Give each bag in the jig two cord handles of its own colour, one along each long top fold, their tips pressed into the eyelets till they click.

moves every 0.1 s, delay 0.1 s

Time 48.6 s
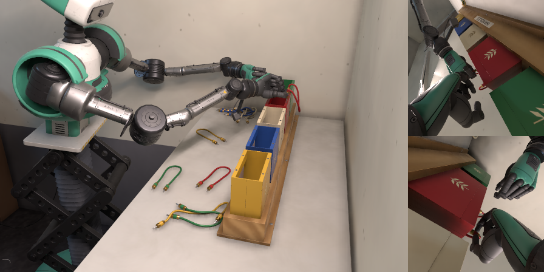C525 R573610573598512481519500598000t517535606i519556608m506545563r490543556l478542551e457610505 L565608609599502483517498599011t518471606i518435607m507457574r490460566l479461560e442614664

R500504499
R500503499
R500503499
R501504499
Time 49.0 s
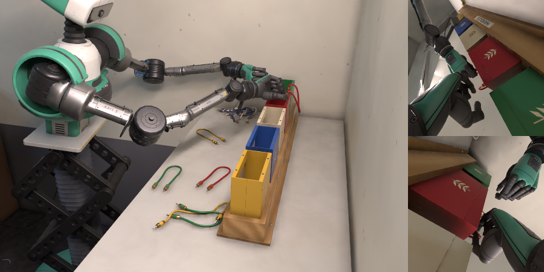C525 R573611572598512481519500598000t517535606i519556608m506545563r490543556l478542551e457611505 L565608609599502483517498599011t518471606i518435607m507457574r490460566l479461560e442614664

R501505500
R501506500
R501506500
R501507499t504512495i503485489
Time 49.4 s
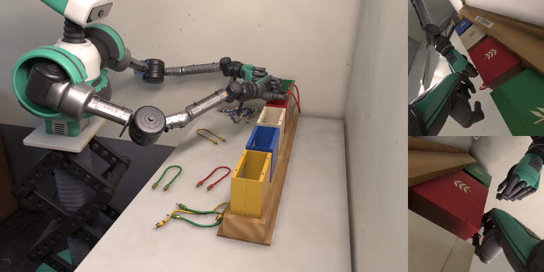C525 R573612573598512482519499598000t516535606i519556608m506545563r490543556l478542551e457611506 L565608609599501483517498599011t518471606i518435607m507457574r490460566l479461560e442614664

R501500499500500500500
hold
hold
hold
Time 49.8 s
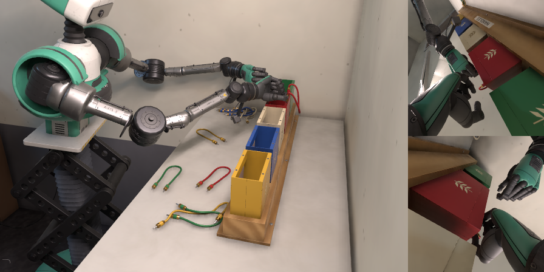C525 R574612572598512482519499598000t517535607i520555608m506545563r490543556l478542551e457611506 L565608609599502483517498599011t518471606i518435607m507457574r490460566l479461560e442614664

hold
hold
hold
hold
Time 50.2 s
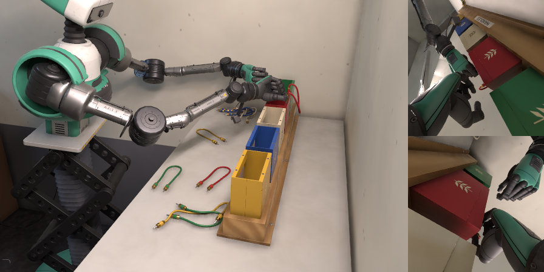C525 R574612572598512481519500598000t518535607i520555608m506545563r490543556l478542551e457611506 L565608609599502483517498599011t518471606i518435607m507457574r490460566l479461560e442614664

Rt502509496i501489492
R498498500t500503499i500497498
R489496502t500499500i499500500
R477492504t500498500i499501500
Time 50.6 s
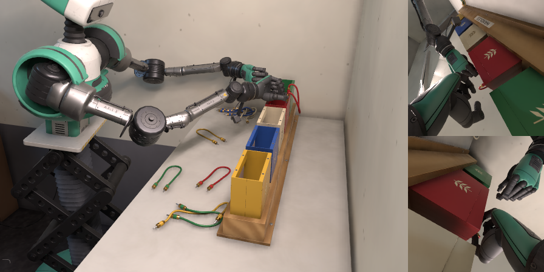C525 R573612573598512481519500598001t518535607i520556608m506545563r490543556l478542551e457612505 L565608609599502483517498599011t518471606i518435607m507457574r490460566l479461560e442614664

R467482506t500498500i500502500
R463472507t500495501i499507500m500499503r500499502l500499501
R470468505t500494501i498509500m500500506r500498504l501498505
R482471503t500497499m500499507r500499503l500499503
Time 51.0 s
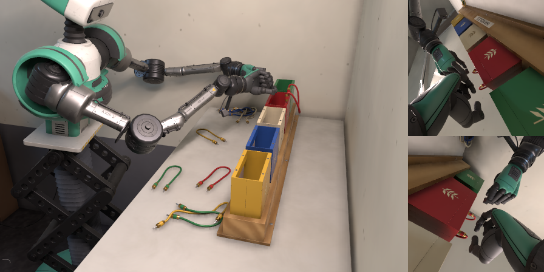C525 R560603575598511482518499598006t518531607i519560608m506544565r490542557l478541552e455615499 L565608609599501483517498599011t518471606i518435607m507457574r490460566l479461560e442614664

R492477502m500500506r500499506l501498504
R496485501m500500505l501498503
R498492500r500499505
Rm500500502l500500502
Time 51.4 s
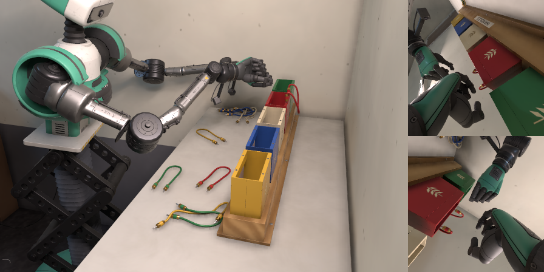C525 R556595576598511482519500598011t518529606i518565608m506544573r490541563l479539557e456612498 L565608609599502483517498599011t518471606i518435607m507457574r490460566l479461560e442614664

hold
Rr500500501l500500501
Rl500500501
hold
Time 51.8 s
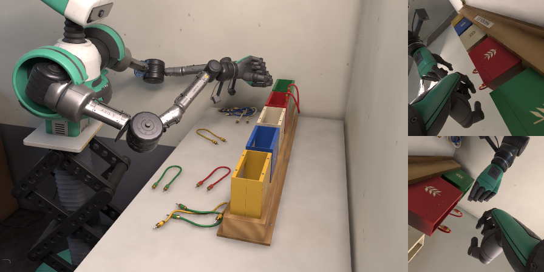C525 R556595576598511482519500598011t518529606i518565608m506544574r490540566l479539558e456612498 L565608609599502483517498599011t518471606i518435607m507457574r490460566l479461560e442614664

hold
R501500500
hold
hold
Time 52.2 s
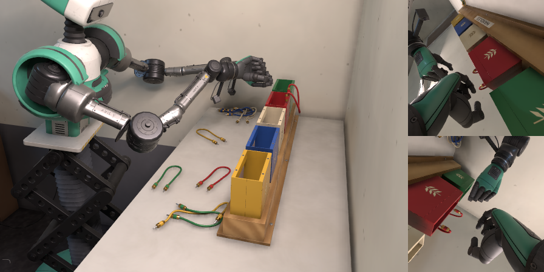C525 R557595576598511482519500598011t518529606i518565608m506544574r490540566l478539559e456612498 L565608609599502483517498599011t518471606i518435607m507457574r490460566l479461560e442614664

hold
B499497500
R499499500 B497487500
B494473500
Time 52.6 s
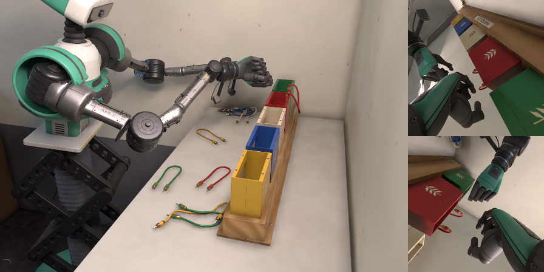C525 R556595575598512482519500598011t518529606i518565608m506544574r490540566l478539559e455612497 L565609609599502483517499599011t518471606i518435607m507457574r490460566l479461560e442614662

R498498495501500500500 B491461500
B489453500
B489452500
B490456501
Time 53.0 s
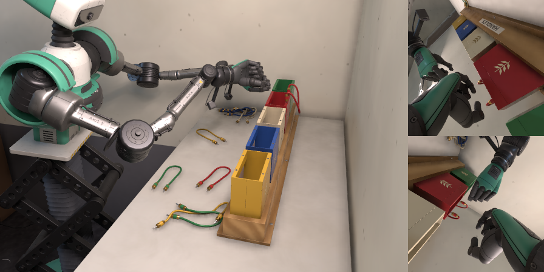C525 R550594555598512482519499598011t518529606i518565608m506544574r490540566l478539559e450612479 L559608589599502483517498599011t518471606i518435607m507457574r490460566l479461560e436614644

B492466501
B494478500
hold
hold
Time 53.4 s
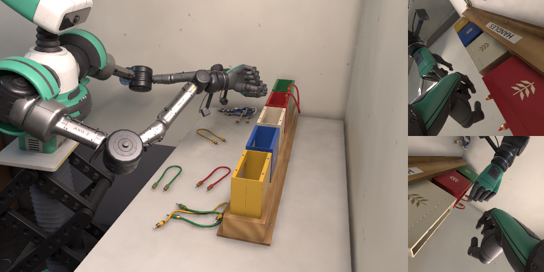C525 R547594545598512482518499598011t518529606i518565608m506544574r490540566l478539559e446612469 L555608579599502484516498599011t518471606i518435607m507457574r490460566l479461560e433614634

hold
hold
hold
hold
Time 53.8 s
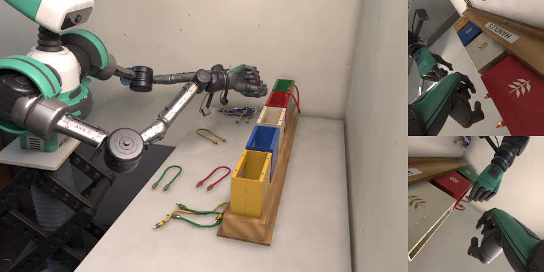C525 R547595547598512482519499598011t518529606i518565608m506544574r490540566l478539559e447612469 L556608581599502483517498599011t518471606i518435607m507457574r490460566l479461560e433614635

hold
hold
hold
hold
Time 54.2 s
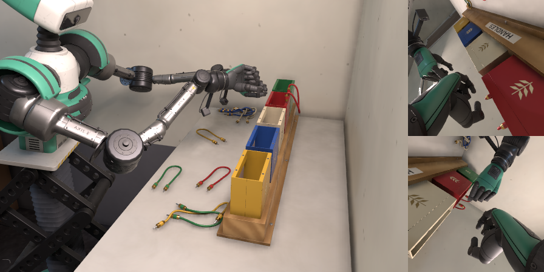C525 R547595546598512482519499598011t518529606i518565608m506544574r490540566l478539559e447612469 L556608580599502483517498599011t518471606i518435607m507457574r490460566l479461560e433614634

L496489500
L491476501
L484462504
L477454506
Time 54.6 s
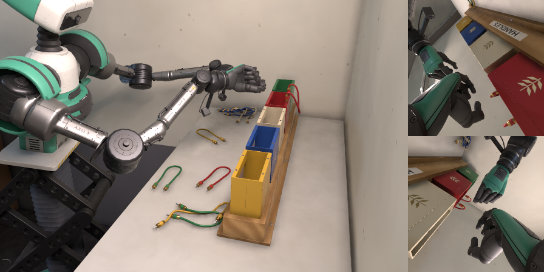C525 R547595546598512482519499598011t518529606i518565608m506544574r490540566l478539559e447612469 L552600581599502484516498599011t518471606i518435607m507457574r490460566l479461560e431610639

L471455506498497502500e481466529
L468463506495494504500e476462530
L472479504493492506500
L479492503492491507500
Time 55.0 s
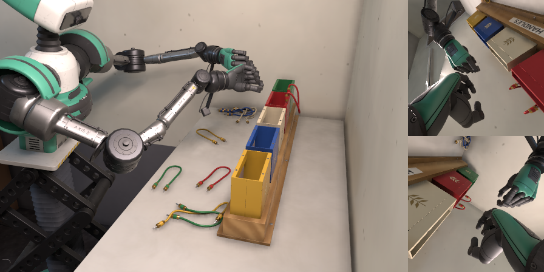C525 R547595546598512482519499598011t518529606i518565608m506544574r490540566l478539559e447612469 L540585583599506491509504600011t517471606i518435607m507457574r490460566l479461560e422595650

L485499502492491507500
L489502502493493505500
L490503500494495504500
L491504499496496504500
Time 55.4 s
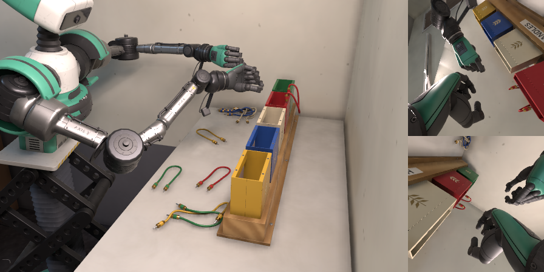C525 R547595546598512482519499598011t518529606i518565608m506544574r490540566l478539559e447612469 L535585585599513500498514599011t517471606i518435607m507457574r490460566l479461560e417586654

L493504499496495504500e495509501
L494504501495494504500e496509500
L491506501493492506500
L488511501491489508500
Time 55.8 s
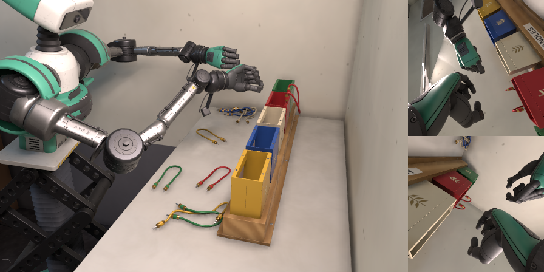C525 R547595546598512482519499598011t518529606i518565608m506544574r490540566l478539559e446612469 L532588585598519507488521597011t517471606i518435607m507457574r490460566l479461560e414590654

L487514501489486509500
L488515502489486510500
L489516502489486510500
L490516501489486509500
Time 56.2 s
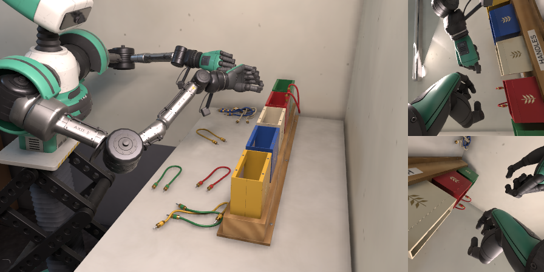C525 R547595546598512482519499598011t518529606i518565608m506544574r490540566l478539559e446612469 L526595586591535522466533588011t517471606i518435607m507457574r490460566l479461560e412599653

L491517500489486509500
L492517501489486510500
L492518501489486510500
L492518500489487509500
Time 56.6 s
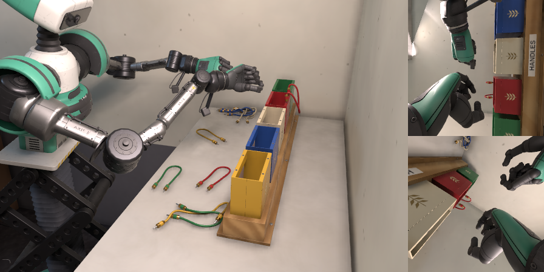C525 R547595546598512482519499598011t518529606i518565608m506544574r490540566l478539559e446612469 L522603587580551532445541573011t517471606i518435607m507457574r490460566l479461560e414608649

L493518501489487509500
L494518501489486510500
L494519501489486510500
L495518501490487509500
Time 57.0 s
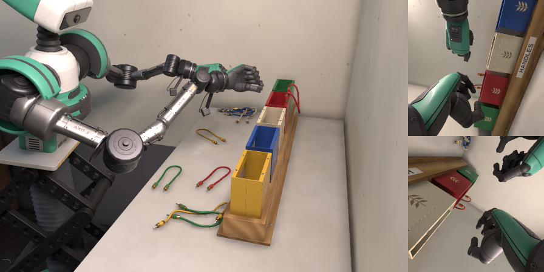C525 R547595546598512482519499598011t518529606i518565608m506544574r490540566l478539559e446612469 L519612588565567536427543553011t517471606i518435607m507457574r490460566l479461560e416617643

L495519501490487510500
L495518502489486510500e508512487
L495519502489486510500
L496519502489486509500
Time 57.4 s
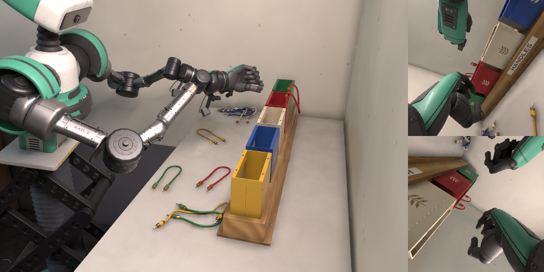C525 R547595546598512482519499598011t518529606i518565608m506544574r490540566l478539559e446612469 L516620589548580535413538531011t517471606i518435607m507457574r490460566l479461560e419622638

L496519501489487509500
L496519502489487510500
L496520502490487510500
L497520502490486510500
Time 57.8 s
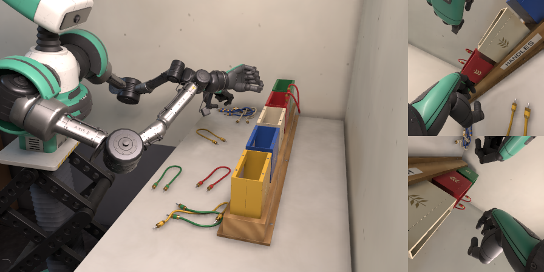C525 R547595546598512482519499598011t518529606i518565608m506544574r490540566l478539559e447612469 L514629589530591528405529508011t517471606i518435607m507457574r490460566l479461560e421627632

L497520502489486509500
L497519503489487509500
L497520503489487510500e504503494
L498520503489487510500e505502494
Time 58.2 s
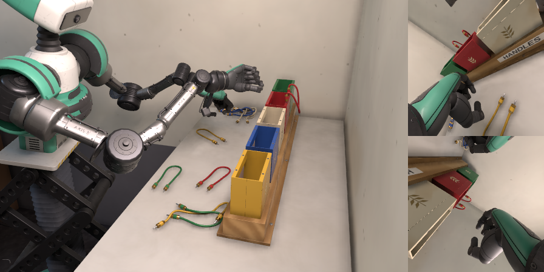C525 R547595546598512482519499598011t518529606i518565608m506544574r490540566l478539559e447612469 L512638589513598517402515485011t517471606i518435607m507457574r490460566l479461560e422631627

L498520503489486509500
L498521502490487509500
L498518501491489508500
L499513501493491506500
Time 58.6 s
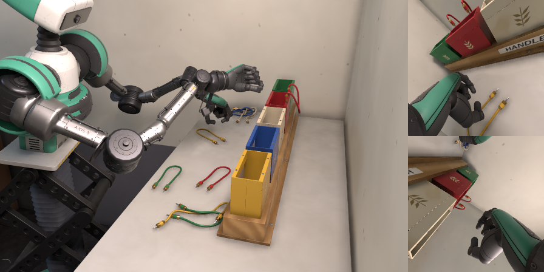C525 R547595546598512482519499598011t518529606i518565608m506544574r490540566l478539559e447612469 L511647590498600503406499466011t517471606i518435607m507457574r490460566l479461560e423633623

L499509501495494504500
L500506501497496503500
hold
hold
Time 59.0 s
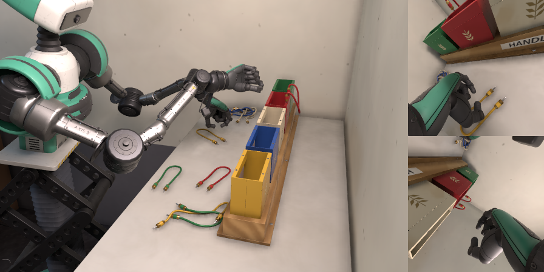C525 R547595546598512482519499598011t518529606i518565608m506544574r490540566l478539559e447612469 L511650590493600497408493460011t517471606i518435607m507457574r490460566l479461560e423634621

hold
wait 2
L504505496
L509511493500501500500
L510517491500502500500
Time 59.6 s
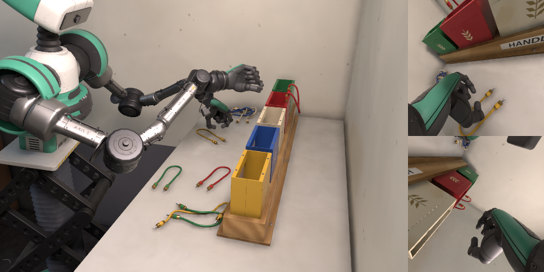C525 R547595546598512482519499598011t518529606i518565608m506544574r490540566l478539559e447612469 L512652589493600497408493461011t517471606i518435607m507457574r490460566l479461560e424634620

L509519492
L506518495
L503515497
L500512499
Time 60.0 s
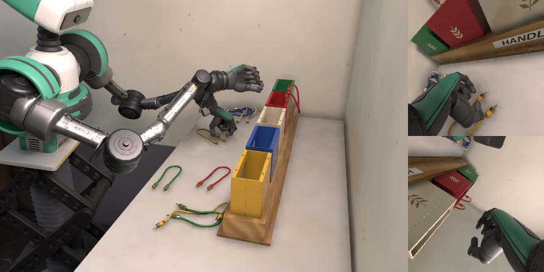C525 R547595546598512482519499598011t518529606i518565608m506544574r490540566l478539559e447612469 L515659586493600498408493462011t517471606i518435607m507457574r490460566l479461560e424636618

L499508500
L500504500
L500502500
hold
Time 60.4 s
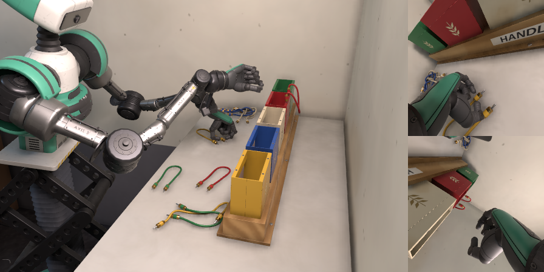C525 R547595546598512482519499598011t518529606i518565608m506544574r490540566l478539559e447612469 L515661586493600498408493462011t517471606i518435607m507457574r490460566l479461560e424636618

hold
L499502500500500500500t501495501i500504501
L499501500
Li500504500
Li500505500
